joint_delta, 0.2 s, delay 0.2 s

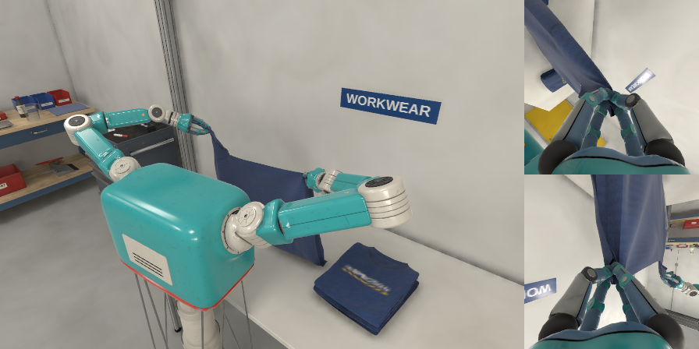R joints 125 95 -131 134 50 -1 3, 441 -217 432, 60 70 -40, -39 69 62, 1, tips 0 -4 123, 7 0 128, 0 10 126, -6 0 127. L joints 115 107 -101 123 -45 28 57, 449 282 529, 62 -67 -42, 77 63 12, 0, tips 0 3 123, 7 0 125, 0 -10 126, -7 0 126. Torso joints 559. Base. Camera -490 -671 1014, 71 51 -48, 56 -83 -4

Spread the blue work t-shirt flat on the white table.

R548497346537438563476499t500523482i458500466m500462466r540500467 L451556479562585536410500t500476482i465500469m500539467r538500467
